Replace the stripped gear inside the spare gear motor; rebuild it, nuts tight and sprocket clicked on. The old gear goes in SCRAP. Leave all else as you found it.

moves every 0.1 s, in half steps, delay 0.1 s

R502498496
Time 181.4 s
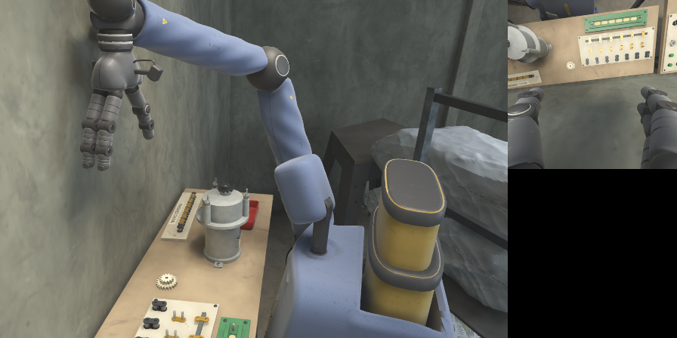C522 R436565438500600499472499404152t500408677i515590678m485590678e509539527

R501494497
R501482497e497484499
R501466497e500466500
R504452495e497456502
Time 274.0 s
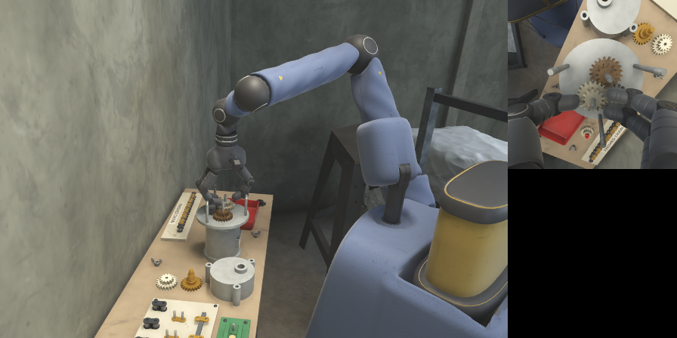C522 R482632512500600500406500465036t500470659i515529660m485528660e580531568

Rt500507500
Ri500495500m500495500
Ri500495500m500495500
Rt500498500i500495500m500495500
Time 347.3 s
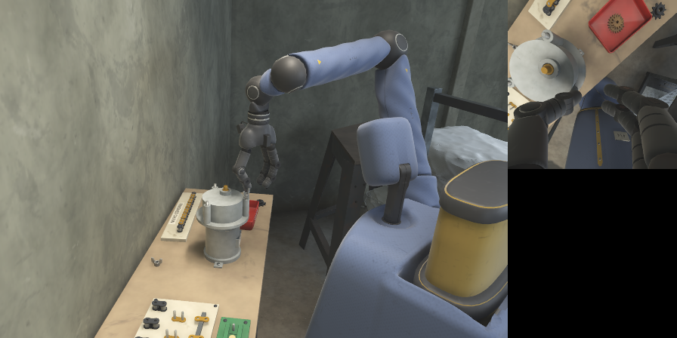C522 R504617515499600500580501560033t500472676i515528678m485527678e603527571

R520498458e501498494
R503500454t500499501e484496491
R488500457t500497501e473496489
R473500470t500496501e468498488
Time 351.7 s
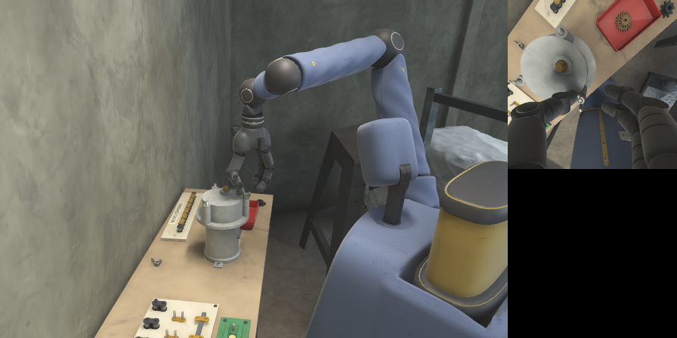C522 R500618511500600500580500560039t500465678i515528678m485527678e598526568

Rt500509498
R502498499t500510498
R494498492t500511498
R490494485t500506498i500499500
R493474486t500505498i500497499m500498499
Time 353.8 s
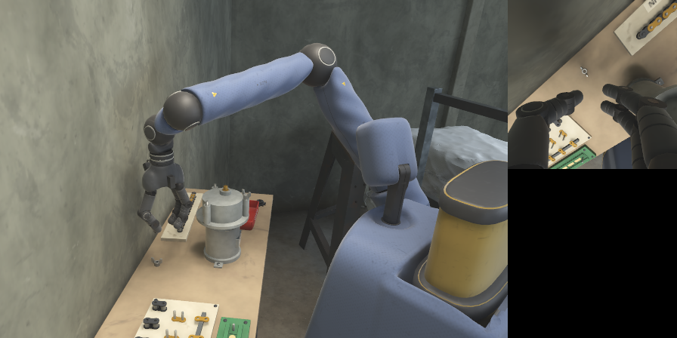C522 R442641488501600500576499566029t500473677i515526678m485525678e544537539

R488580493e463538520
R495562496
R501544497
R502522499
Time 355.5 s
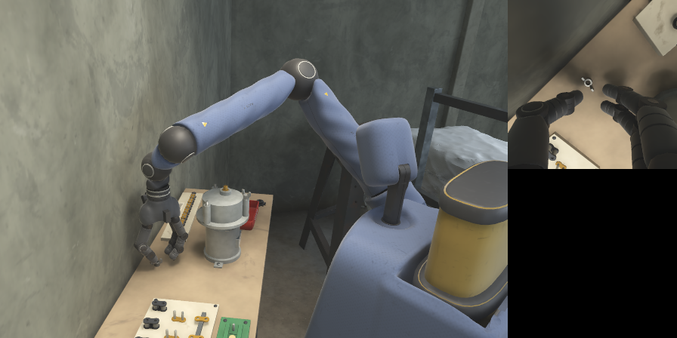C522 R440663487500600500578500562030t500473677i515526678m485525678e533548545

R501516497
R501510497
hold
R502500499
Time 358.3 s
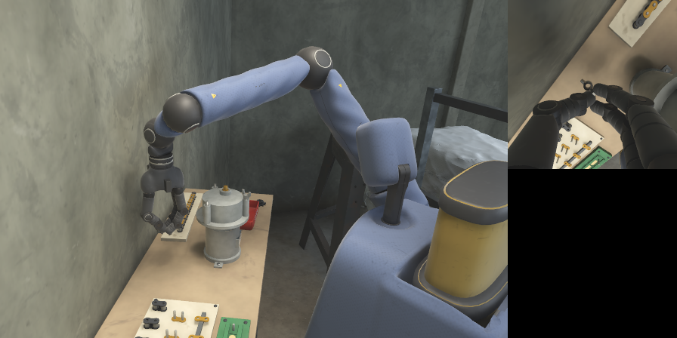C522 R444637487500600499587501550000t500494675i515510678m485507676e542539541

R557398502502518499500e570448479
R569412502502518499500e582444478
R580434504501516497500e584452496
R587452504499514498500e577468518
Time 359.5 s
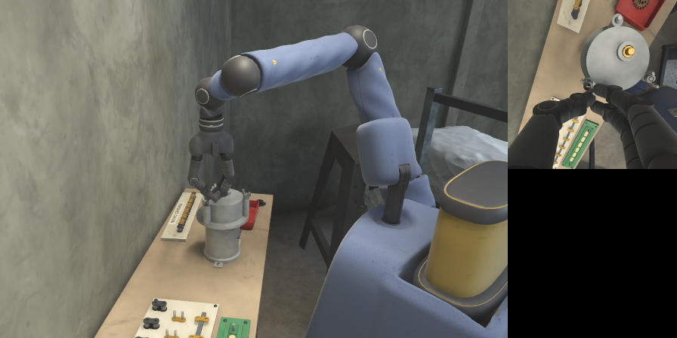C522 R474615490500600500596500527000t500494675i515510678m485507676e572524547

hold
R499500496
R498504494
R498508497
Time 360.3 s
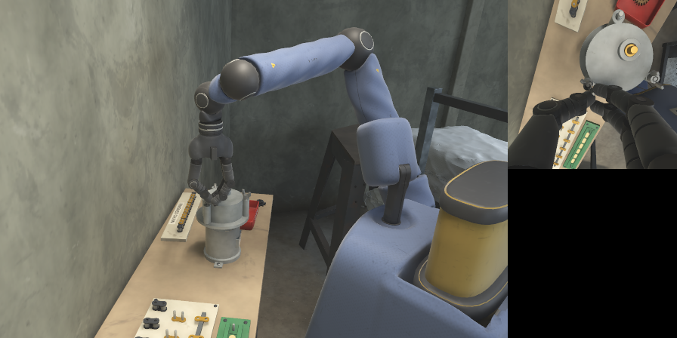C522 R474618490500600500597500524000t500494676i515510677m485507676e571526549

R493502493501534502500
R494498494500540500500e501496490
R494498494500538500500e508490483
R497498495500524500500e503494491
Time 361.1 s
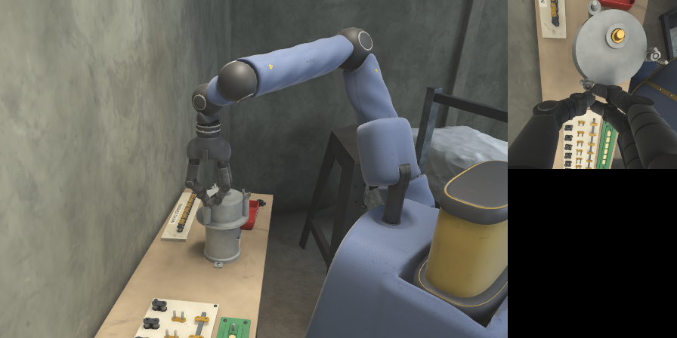C522 R473619489500600500600500493000t500494676i515509677m485507676e570526548

R498498497501514502500t500501500i500499500m500499500
R498498497500510500500t500498500i500501500m500502500
Rt500497500i500503500m500503500
Rt500496500i500504500m500504500
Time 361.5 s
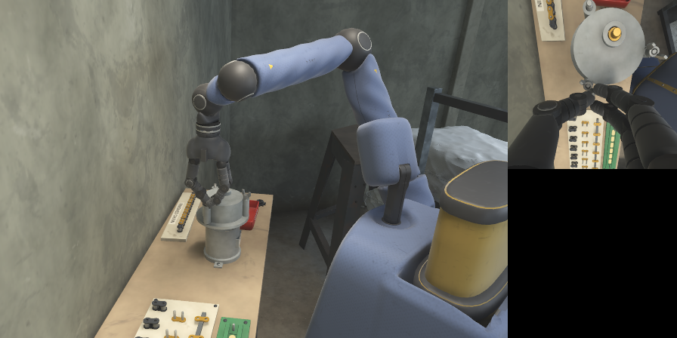C522 R472619489500600500599500486000t500492676i515511678m485508676e569526549

Rt500489500i500508499m500509500
R505496504t500478500i500518500m500518501
R511494512t500481500i500514500m500515501
R510494522t500490500i500508500m500510501
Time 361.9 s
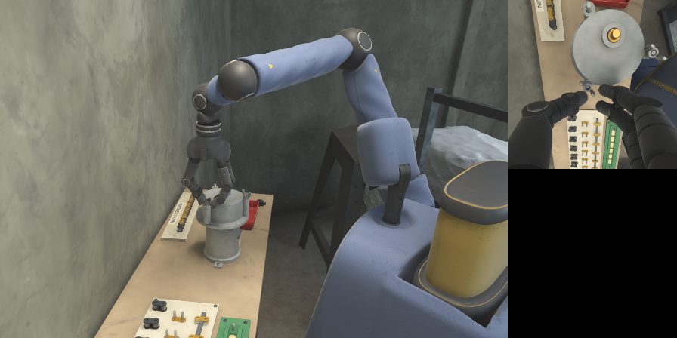C522 R473618490500600500599500486023t500477676i515523678m485520677e569526549

R507494529m500504501
R515494529i500500501
R527496525t500501500
R537496516t500502500
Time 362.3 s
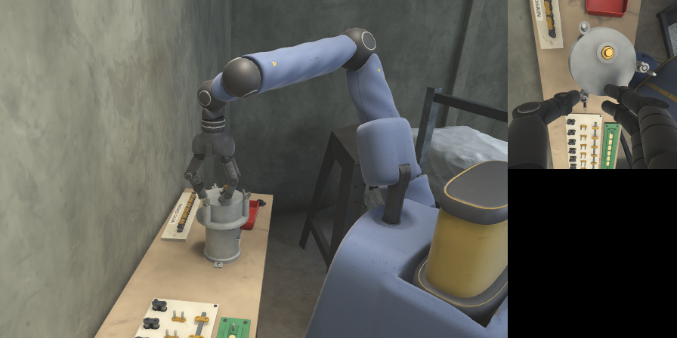C522 R476618496500600500599500486035t500469676i515528678m485527678e573526553

R540498502
R532498483
R521500467t500503500
R503500457t500503500
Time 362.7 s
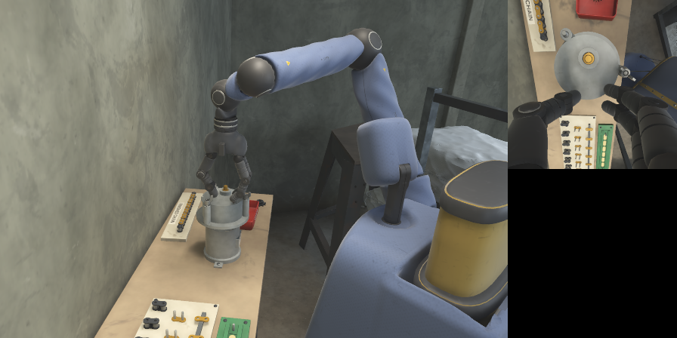C522 R483617496499600500599501486035t500470677i515528679m485527678e579526557

R487500456
R471500464e473498470
R463500477500500500500
R462500497t500497501
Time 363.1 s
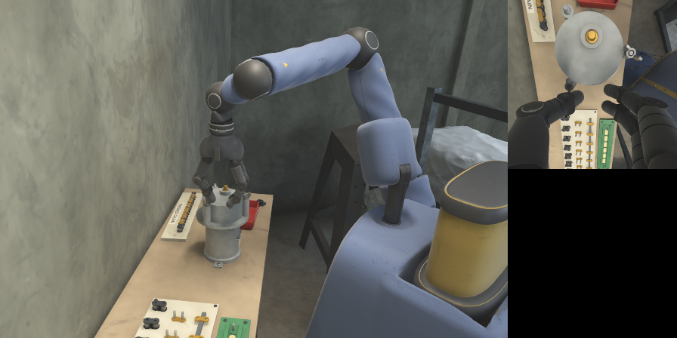C522 R479618488500600500599500486030t500475676i515528679m485527678e574526552

R467498515t500496501
R482500531t500495501
R499500537t500495501
R517498537t500495501
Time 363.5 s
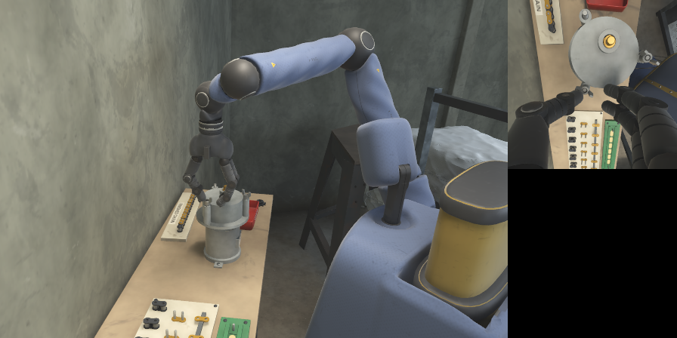C522 R474618492500600500599500486033t500472677i515528679m485527678e571526550

R531498532t500498500
R540498516t500501499
R541500496
R529498475t500504499
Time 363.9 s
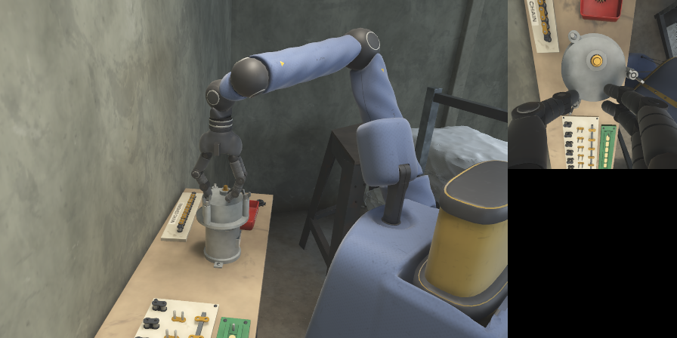C522 R480618498499600500599500486038t500467677i515528679m485527678e577526556

R516498463t500504499
R497500456t500504499
R483500456t500504499
R469500468
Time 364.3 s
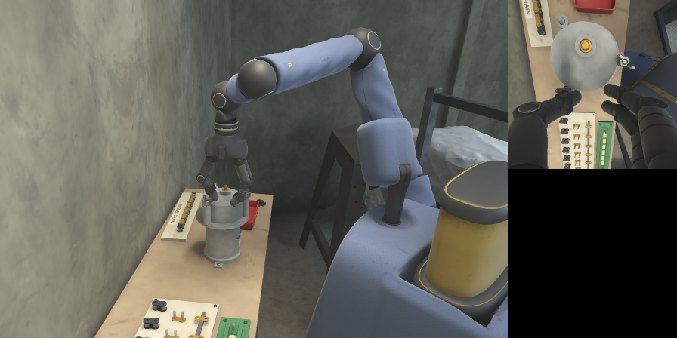C522 R483618491500600500599500486033t500472676i515528679m485527678e577526555

R460500484e472498473
R462500504t500498501
R472498519t500496502
R488500532t500495502
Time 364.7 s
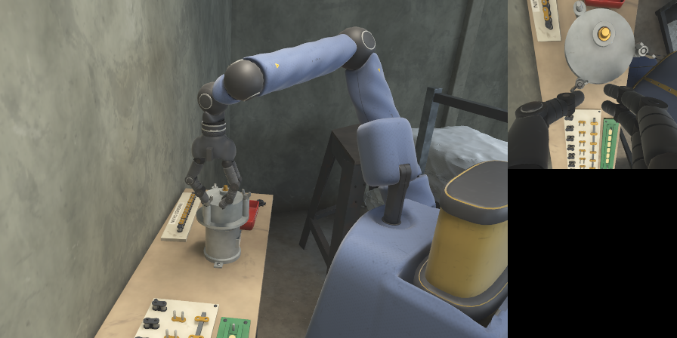C522 R475618489500600500599500486029t500475675i515528679m485527678e572525549

R502498539
R521498539t500496501
R536498529
R542498508
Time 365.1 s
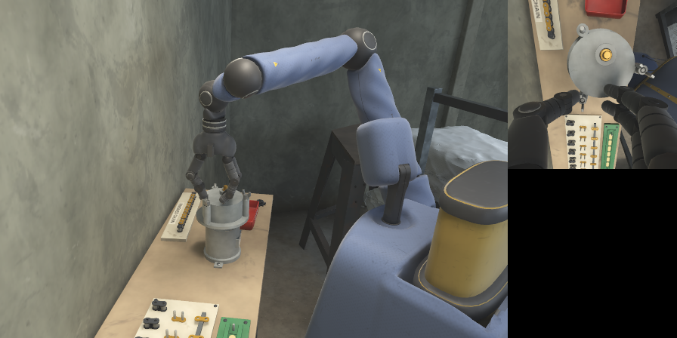C522 R477618497500600500599500486037t500468678i515528679m485527678e574526553

R538500489t500502499
R526500470t500503499
R511498459t500504499
R493500457t500504499
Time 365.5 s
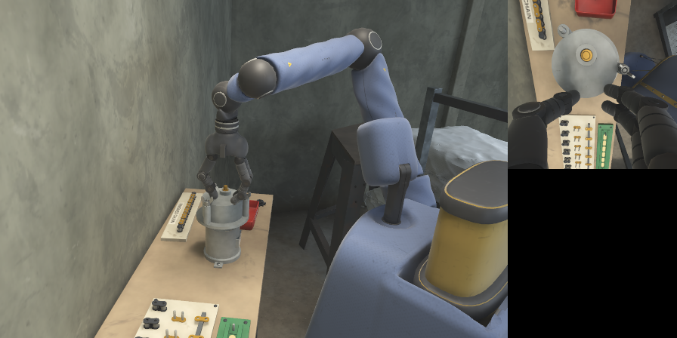C522 R483618494499600500599501486036t500468677i515528679m485527678e579526557

R476500461
R463500474e471498471
R459500489
R468500507
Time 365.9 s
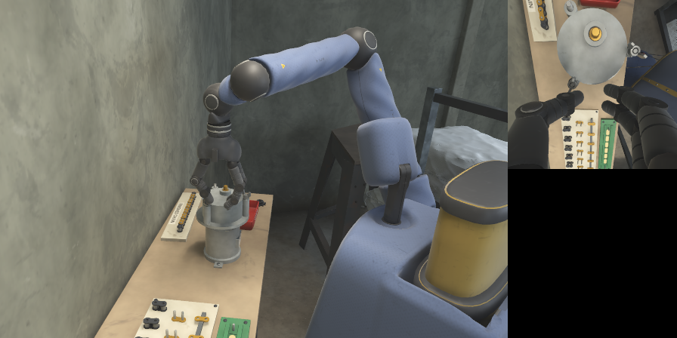C522 R478618488500600500599500486030t500475676i515528679m485527678e573526551

R477502520t500496501
R488500525t500495501
R496498522
R502498518t500496501
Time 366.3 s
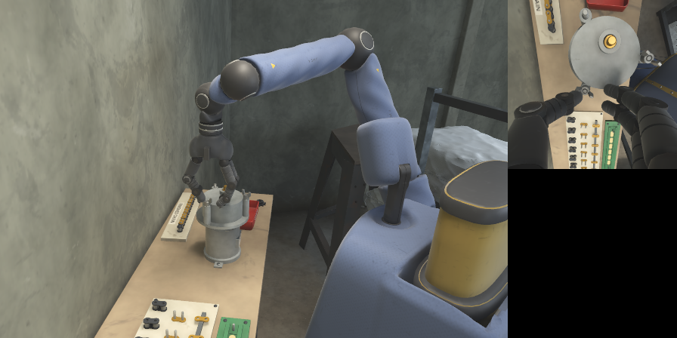C522 R474618492500600500599500486033t500471676i515528679m485527678e571526550

R507500514
R511500512
R514498510t500502500
R513498505
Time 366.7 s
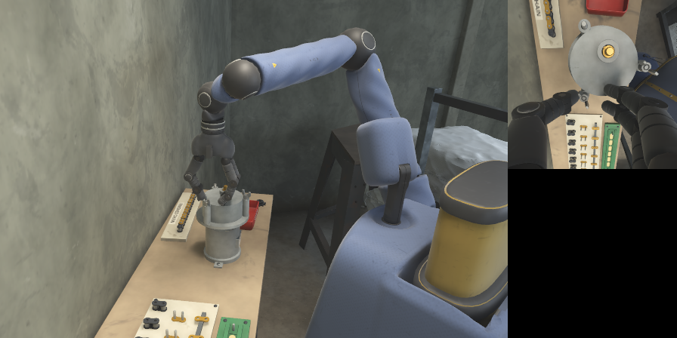C522 R475619495500600500599500486038t500467677i515528679m485527678e573526552

R512498504t500505499
hold
Rt500508498
Rt500509498
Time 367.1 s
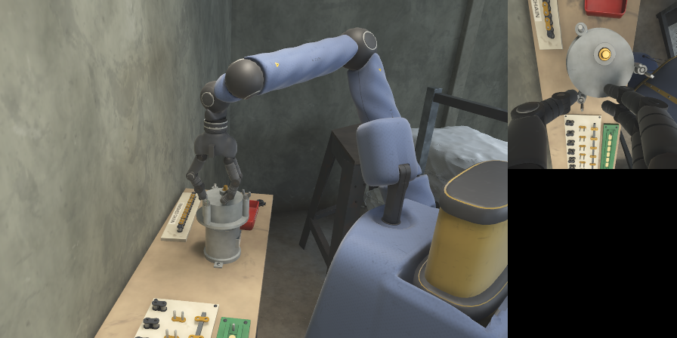C522 R476618495499600500599500487040t500465678i515528679m485527678e575526554

Rt500510498
Rt500511497
R494498499t500512497
R483494497t500507498i500498500m500499500
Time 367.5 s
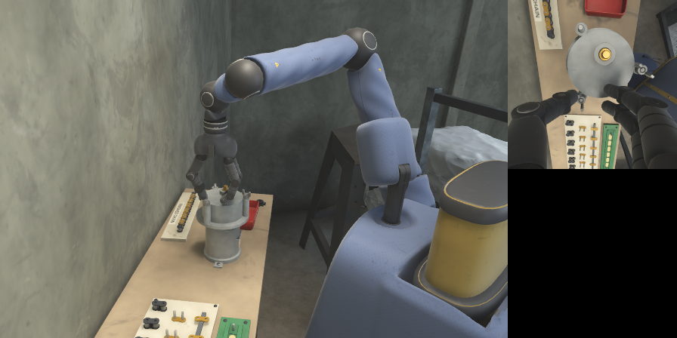C522 R476618495500600500599500487038t500466677i515528679m485527678e574526554

R487474495i500496499m500497499
R496454498500498500500t500505498i500494498m500494498
R501446512500490500500t500508498i500492498m500492498
R500452532500482500500i500494498
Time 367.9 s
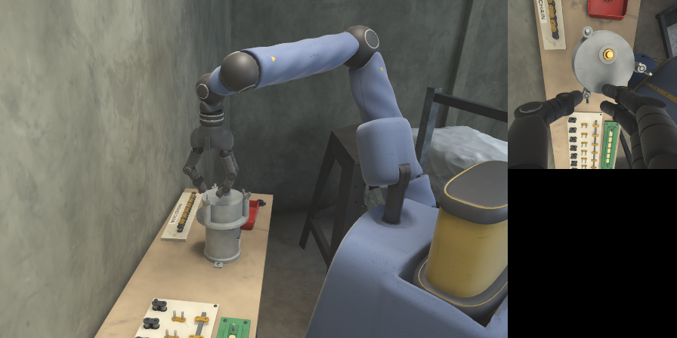C522 R474612496500600499599500488026t500475675i515523677m485523677e574524550

R500476558502476499500t500497502i500504501m500504501
R500502579502472499500m500506502e533494509
R503522597500468500500
R502532607501464502500
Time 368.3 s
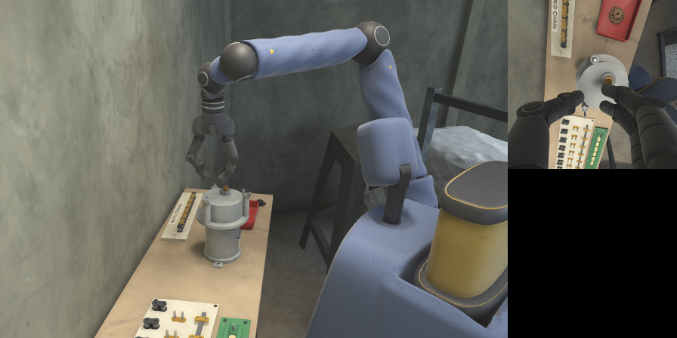C522 R474609510500600499600500507027t500474676i515524678m485524678e581521548

R503536611503462501500
R502538610502462499500
R500538611502462499500
R501540613501462502500
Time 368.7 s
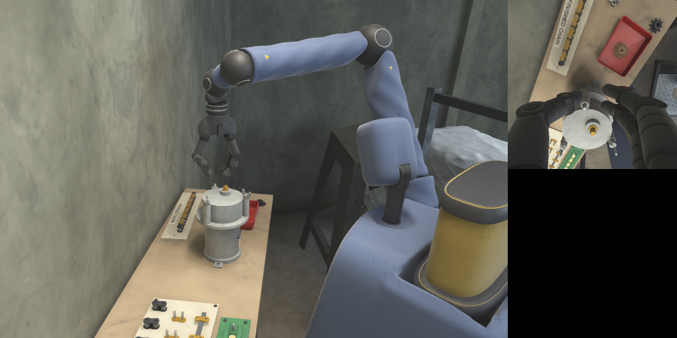C522 R474617534501600499594500534029t500473677i515525678m485525678e586523556

R501540613501462502500e516510528
R503538611503462501500e506518537
R501540608503462501500e497528550
R501546608503462501500e496532555
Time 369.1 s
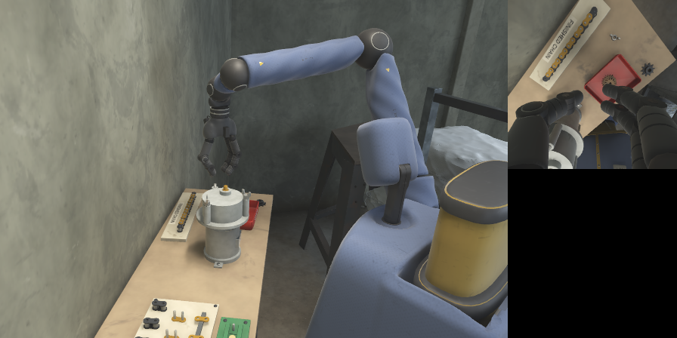C522 R475626559500600499581500559029t500473677i515525678m485525678e589526564

R501556605503460501500e493542565
R501562598503462501500e491544562
R501572584503464501500e490538550
R499576563503466501500e488542554
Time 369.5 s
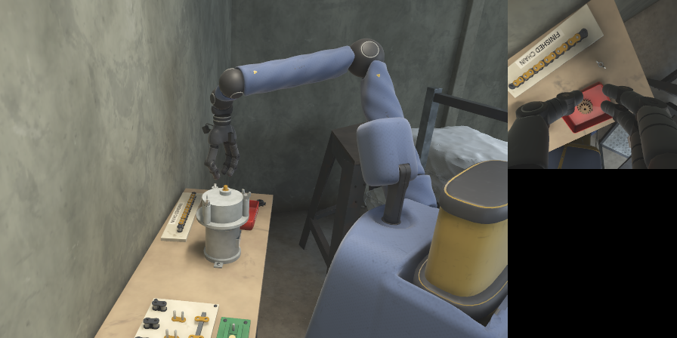C522 R475640581500600499561500579029t500473677i515525678m485525678e588535577

R501574540501470502500e488550561
R501568526500476500500e489544548
R501552512502482499500e489530529
R498536501503488501500e491520518
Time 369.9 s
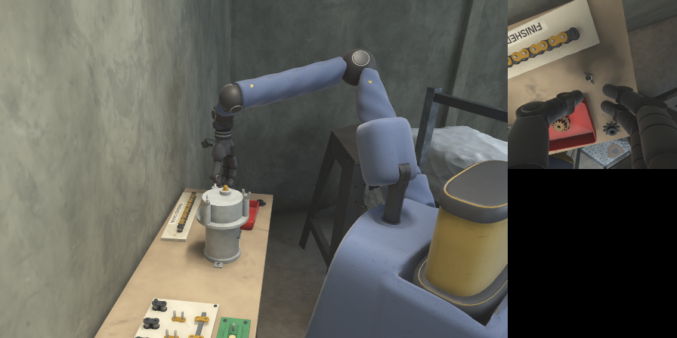C522 R475656590500600499544501590029t500473677i515525678m485525678e586543587

R499518496501492502500e497510509
R501506497e499506506
hold
hold
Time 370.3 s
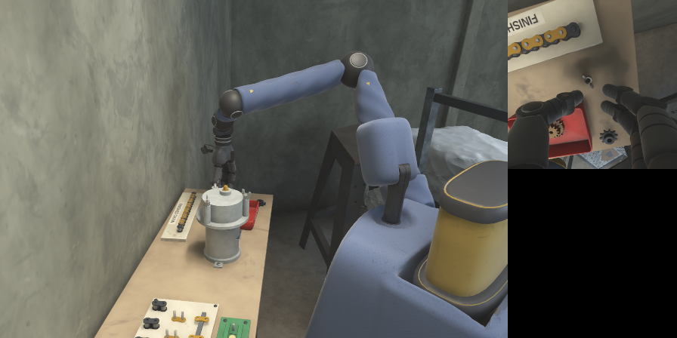C522 R475659590500600500539500592029t500473677i515525678m485525678e585545589

hold
hold
R499496496
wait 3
R501514497500504500500
R499528498500506500500
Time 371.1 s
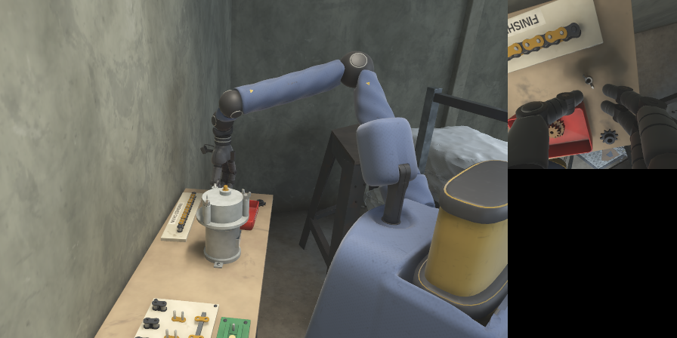C522 R475659590500600500539500592029t500473677i515525678m485525678e585545589

R499530498
R499522498
R501516497
R501512497
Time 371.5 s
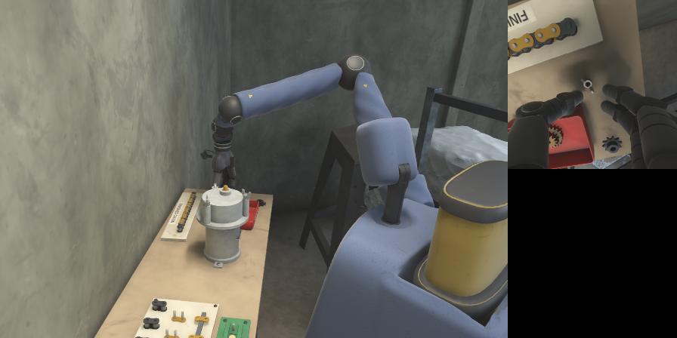C522 R475665590500600500541500591029t500473677i515525678m485525678e584548592

hold
hold
Rt500504500i500496500m500495500
Rt500505500
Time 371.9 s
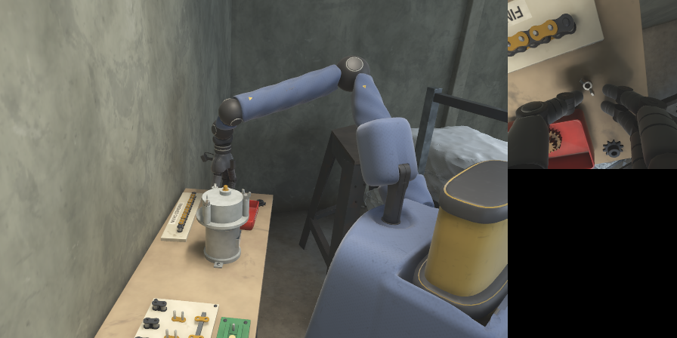C522 R475667590500600500541500591029t500473677i515525678m485525678e584549593

Rt500505500i500495500m500495500
Rt500505500i500495500m500495500
Rt500505500i500495500m500495500
Rt500505500i500495500m500495500
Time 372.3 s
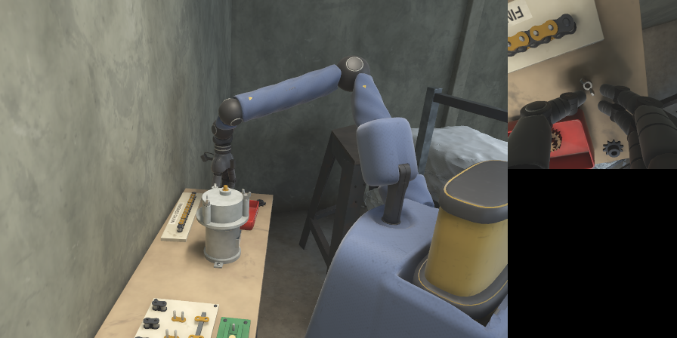C522 R475667590500600500541500591018t500479677i515520678m485520678e584549593

Rt500505500i500495500m500494500
Rt500505500i500495500m500494500
Rt500505500i500495500m500494500
Rt500505500i500495500m500494500
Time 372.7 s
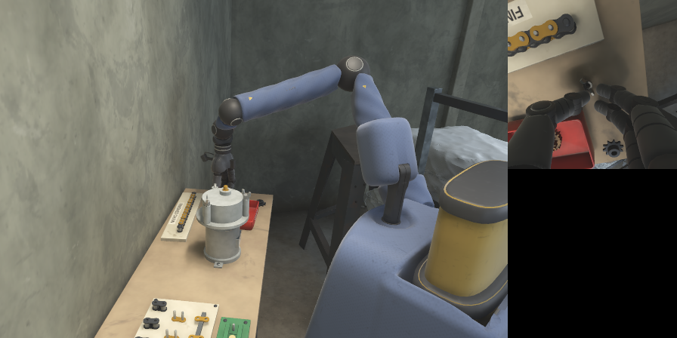C522 R475667590500600500541500591006t500485677i515514678m485513678e584549593

Rt500505500i500495500m500495500
Ri500495500
Rt500503499i500498499m500497499
Rt500506497i500496498m500496498
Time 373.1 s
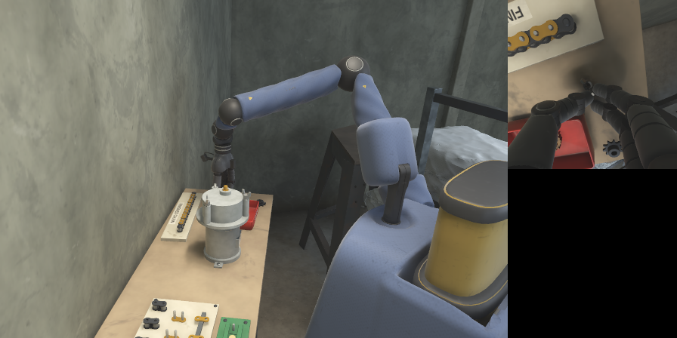C522 R475667590500600500541500591000t500491677i515510678m485507678e584549593

Rt500509495i500493496m500493496
R501494497t500508496m500494497
R501476497t500508497i500492497m500494498
R501454494
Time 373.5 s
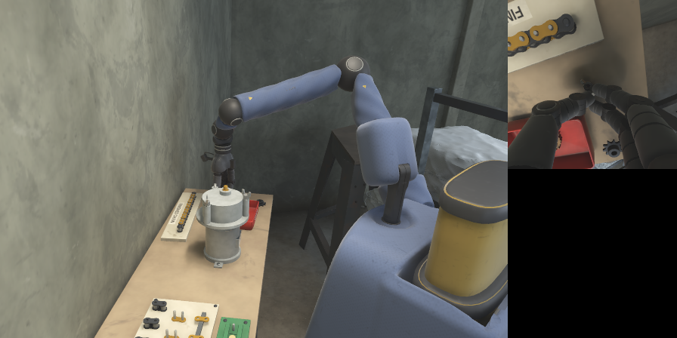C522 R475667590500600500541500591000t500493676i515509677m485505677e584549593

R502432484
R500420471
R501412451
R505410432e509454448
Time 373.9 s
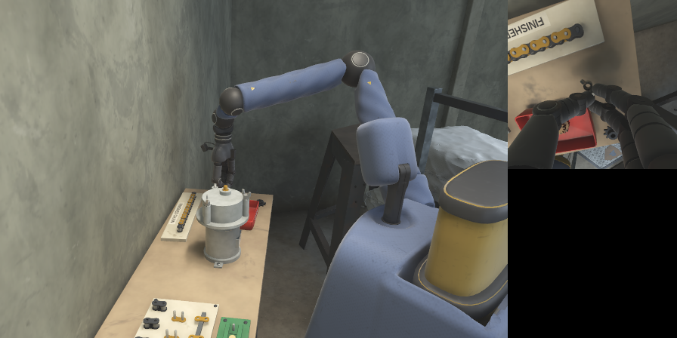C522 R475654587499600500541501591000t500493676i515509678m485504677e586544588

R505412415e509454446
R506420405
R506428397499498498500
R507430396i500492497
